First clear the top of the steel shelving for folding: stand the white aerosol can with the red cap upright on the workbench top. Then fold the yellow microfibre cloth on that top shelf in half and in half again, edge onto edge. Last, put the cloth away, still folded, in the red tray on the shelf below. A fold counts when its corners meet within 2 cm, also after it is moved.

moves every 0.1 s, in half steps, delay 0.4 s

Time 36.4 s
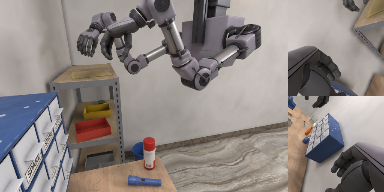C518 R428512468478597485488482402032t515523625i523570625m505570625r487570622l467571609e481536512 L472512401478597485595517474032t515477624i523430626m505430625r487430622l467428610e551534406

B465446477
B466449478
B469452480
B473457483
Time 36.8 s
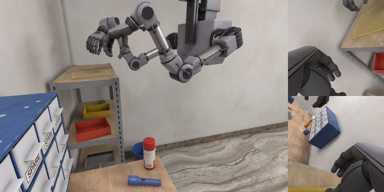C518 R426512510478597487481482403032t515523625i523570625m505570625r487570622l467571609e482536550 L466512440477597487593517468032t515477624i523430626m505430625r487430622l467428610e544534439

B478465486
B482472488
B486479491
B491487495
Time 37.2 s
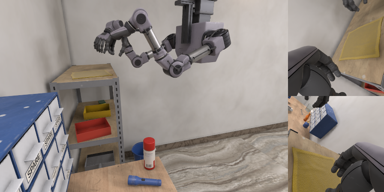C518 R427512547477597488475482405032t515523625i523570625m505570625r487570622l467571609e485536584 L462512475477597488591517462032t515477624i523430626m505430625r487430622l467428610e539534469

B497495498
hold
hold
hold
